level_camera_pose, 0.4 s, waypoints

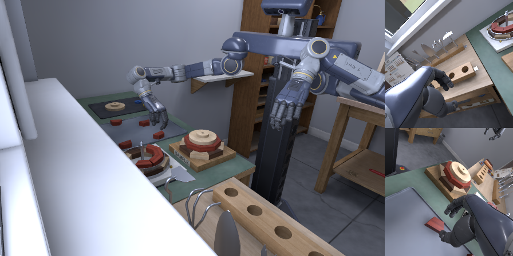R -135 463 1022, 0 100 0, 79 0 -61, 38, tips 15 20 124, 24 73 126, 7 73 125, -10 40 66, -21 39 60. L 284 298 700, 0 100 0, 67 0 75, 30, tips 15 -24 124, 24 -69 125, 7 -70 125, -10 -40 66, -22 -39 59. Base. Camera 533, 2 42 91, 100 -4 0
R466616505500600500579500439038t500500500i500500500m500500500r500500500l500500500 L571575425500600500567500575030t500500500i500500500m500500500r500500500l500500500 B500500500

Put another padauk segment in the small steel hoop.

R467626505500600500579500439038t500500501r500500499 Ll501500500
